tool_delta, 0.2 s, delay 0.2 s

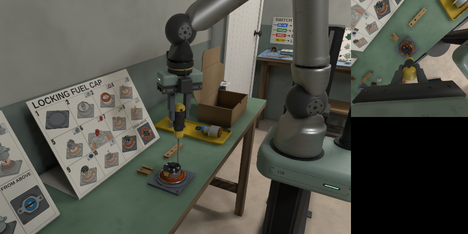R 12 301 696, -1 100 2, 93 0 38, 31. Base. Camera 1327, 0 40 91, 100 -1 0

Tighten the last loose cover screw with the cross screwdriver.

R501498502499500601469 B500500500
